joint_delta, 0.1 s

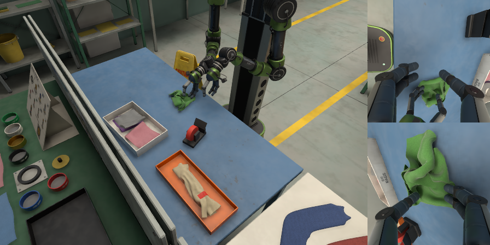R joints -44 -14 115 -61 -45 -117, 479 -4 40, 61 7 -79, -79 -4 -61, 48, tips 0 -27 146, 12 38 148, -12 39 148. L joints -26 -17 139 -26 -70 -154, 428 129 107, 30 2 -95, 95 6 30, 40, tips 0 29 145, 12 -28 147, -12 -28 146. Torso joints 578. Base. Camera 1140 888 944, -40 -57 -72, -80 60 -3

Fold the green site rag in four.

R532521539632448371510t500501500i500508500m500508499 L500500500500500500501t500499499i500500500m500500500
